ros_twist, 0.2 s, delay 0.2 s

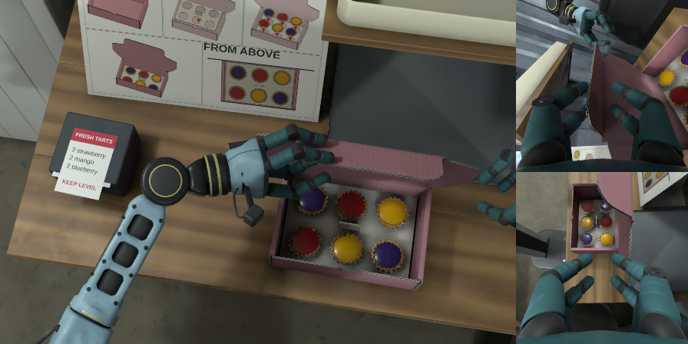R 553 -185 224, -3 52 -85, 100 7 0, 24, tips 18 -20 131, 19 20 131, -19 20 131, -19 -20 131. L 546 70 238, 41 -90 -12, -32 -2 -95, 29, tips 19 20 131, 19 -25 130, -19 -21 131, -19 20 131. Base. Camera 168 51 1255, 32 9 -94, 23 -97 -2

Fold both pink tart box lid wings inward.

right_twist: {linear: {x: 0.047, y: 0.010, z: 0.008}, angular: {x: 0.00, y: 0.00, z: 0.00}}
right_gripper: {position: 0.025}
right_thumb: {thumb_x: 0.000, thumb_y: 0.000, thumb_z: 0.000}
right_index: {index_x: 0.000, index_y: 0.000, index_z: 0.000}
right_middle: {middle_x: 0.000, middle_y: 0.000, middle_z: 0.000}
right_ring: {ring_x: 0.000, ring_y: 0.000, ring_z: 0.000}
left_twist: {linear: {x: -0.035, y: 0.181, z: 0.078}, angular: {x: -0.03, y: 0.85, z: 0.01}}
left_gripper: {position: 0.024}
left_thumb: {thumb_x: 0.000, thumb_y: 0.000, thumb_z: 0.000}
left_index: {index_x: 0.000, index_y: 0.000, index_z: 0.000}
left_middle: {middle_x: 0.000, middle_y: 0.000, middle_z: 0.000}
left_ring: {ring_x: 0.000, ring_y: 0.000, ring_z: 0.000}
cmd_vel: {linear: {x: 0.000, y: 0.000}, angular: {z: 0.00}}
